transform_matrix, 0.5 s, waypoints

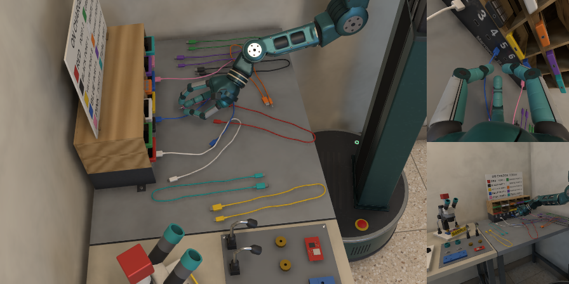R 510 189 75, 89 17 -42, 34 -87 35, 18, tips 0 -17 152, 15 9 152, -15 8 153. Base. Camera 245 1081 1058, 13 -61 -78, -99 -14 -6
matrix: 0.307 0.337 0.890 0.510 0.454 -0.874 0.174 0.189 0.837 0.350 -0.421 0.075; gripper: 0.018; thumb: 0.000 -0.017 0.152; index: 0.015 0.009 0.152; middle: -0.015 0.008 0.153
base: 0.000 0.000 0.000

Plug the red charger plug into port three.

matrix: 0.763 0.363 0.534 0.444 0.339 -0.929 0.147 0.146 0.550 0.069 -0.832 0.078; gripper: 0.002; thumb: 0.000 -0.012 0.150; index: 0.009 0.005 0.150; middle: -0.008 0.005 0.150
